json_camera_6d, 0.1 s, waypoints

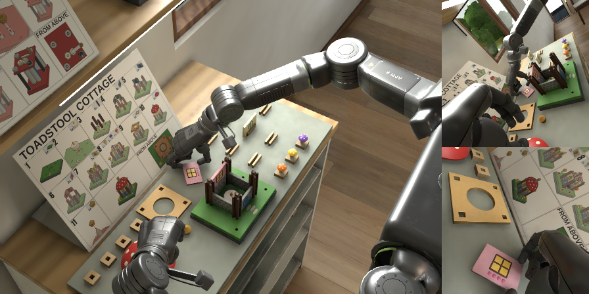R -82 51 1460, 1 65 76, -97 18 -14, 23, tips 16 20 107, 17 73 107, 6 44 70, -9 40 62, -21 40 55. L -94 200 1111, 4 39 92, -12 92 -38, 21, tips 15 -29 125, 24 -65 126, 7 -65 125, -10 -40 66, -22 -39 60. Base. Camera 2014, 0 -65 -76
{"right": {"position": [-0.082, 0.051, 1.460], "rotation": [0.229, 0.739, -0.633, -0.973, 0.177, -0.145], "gripper": 0.023, "thumb": [0.016, 0.020, 0.107], "index": [0.017, 0.073, 0.107], "middle": [0.006, 0.044, 0.070], "ring": [-0.009, 0.040, 0.062], "little": [-0.021, 0.040, 0.055]}, "left": {"position": [-0.094, 0.200, 1.111], "rotation": [0.991, 0.098, -0.087, -0.124, 0.917, -0.380], "gripper": 0.021, "thumb": [0.015, -0.029, 0.125], "index": [0.024, -0.065, 0.126], "middle": [0.007, -0.065, 0.125], "ring": [-0.010, -0.040, 0.066], "little": [-0.022, -0.039, 0.060]}, "base": [0.000, 0.000, 0.000]}

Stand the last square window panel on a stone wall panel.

{"right": {"position": [-0.082, 0.045, 1.453], "rotation": [0.236, 0.733, -0.638, -0.972, 0.184, -0.148], "gripper": 0.008, "thumb": [0.016, 0.025, 0.105], "index": [0.017, 0.068, 0.106], "middle": [0.006, 0.044, 0.069], "ring": [-0.009, 0.040, 0.060], "little": [-0.020, 0.040, 0.054]}, "left": {"position": [-0.093, 0.200, 1.110], "rotation": [0.990, 0.109, -0.086, -0.134, 0.915, -0.381], "gripper": 0.021, "thumb": [0.015, -0.029, 0.125], "index": [0.024, -0.064, 0.126], "middle": [0.007, -0.064, 0.126], "ring": [-0.010, -0.041, 0.065], "little": [-0.021, -0.039, 0.059]}, "base": [-0.001, 0.000, 0.000]}
